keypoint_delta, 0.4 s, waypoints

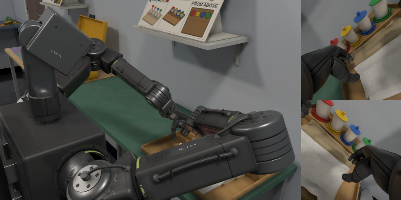R 209 558 772, 0 100 0, 81 0 58, 40, tips 13 13 104, 18 65 105, 3 66 105, -10 66 103, -24 67 92. L 109 559 927, 0 100 0, -81 0 -59, 40, tips 13 -13 104, 18 -66 105, 3 -66 105, -10 -66 102, -23 -67 92. Base. Camera 645, 0 41 91, 100 0 0

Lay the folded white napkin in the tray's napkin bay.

R500460500496499498503499503t500500500i500500500m500500500r500500500l500500500 L500460500496500498503500503t500501500i500501500m500500500r500500500l500500500
